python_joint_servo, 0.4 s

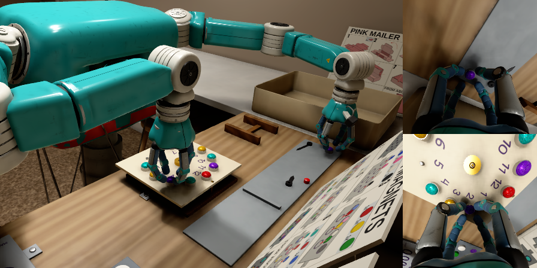R joints 82 46 -64 116 -90 96 -78, 395 -123 62, -1 0 -100, 96 -27 -1, 23, tips 0 -18 123, 19 0 123, 0 19 123, -17 0 123. L joints 81 51 -69 67 -91 89 -75, 593 304 32, 0 0 -100, -29 -96 0, 30, tips 0 22 123, 22 0 123, 0 -22 123, -22 0 123. Torso joints 310. Base. Camera 735 -515 419, -51 73 -46, 80 60 6
right.servo_j([1.433, 0.804, -1.111, 2.020, -1.573, 1.669, -1.366])
right.gripper.move(0.023)
right.move_thumb(0.000, -0.018, 0.123)
right.move_index(0.019, 0.000, 0.123)
right.move_middle(0.000, 0.019, 0.123)
right.move_ring(-0.017, 0.000, 0.123)
left.servo_j([1.422, 0.899, -1.200, 1.173, -1.590, 1.547, -1.301])
left.gripper.move(0.030)
left.move_thumb(0.000, 0.022, 0.123)
left.move_index(0.022, 0.000, 0.123)
left.move_middle(0.000, -0.022, 0.123)
left.move_ring(-0.022, 0.000, 0.123)
torso.move(0.310)
base.move(0.000, 0.000, 0.000)

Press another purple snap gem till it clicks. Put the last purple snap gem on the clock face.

right.servo_j([1.418, 0.798, -1.124, 2.019, -1.595, 1.657, -1.368])
right.gripper.move(0.000)
right.move_thumb(0.000, -0.011, 0.122)
right.move_index(0.011, 0.000, 0.122)
right.move_middle(0.000, 0.011, 0.122)
right.move_ring(-0.009, 0.000, 0.122)
left.servo_j([1.404, 0.892, -1.206, 1.169, -1.598, 1.528, -1.304])
left.move_thumb(0.000, 0.021, 0.123)
left.move_index(0.021, 0.000, 0.123)
left.move_ring(-0.021, 0.000, 0.123)
